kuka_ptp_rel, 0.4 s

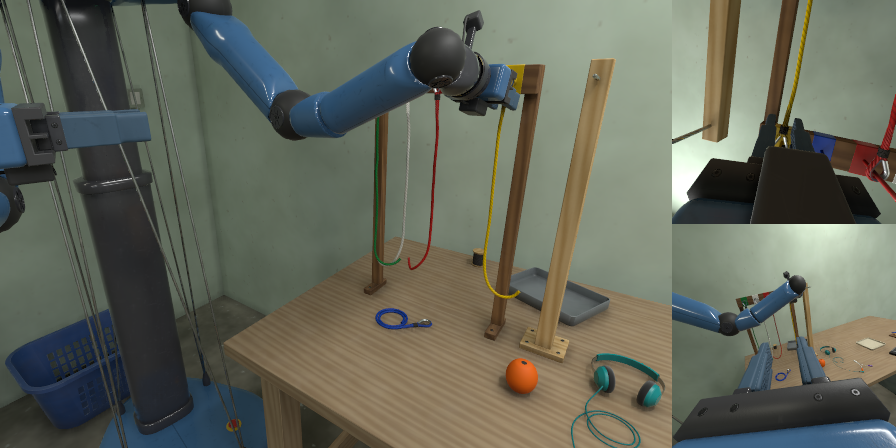R joints 15 20 100 93 -95 120, 551 -109 506, 14 99 0, 99 -14 0, 36. L joints 5 47 67 -73 -92 -114, 674 477 510, 0 96 -29, -100 0 0, 24. Torso joints 803. Base. Camera 1009 -232 547, -70 63 -35, 67 74 -1

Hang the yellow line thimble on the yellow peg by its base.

L: GRIP(35.9)
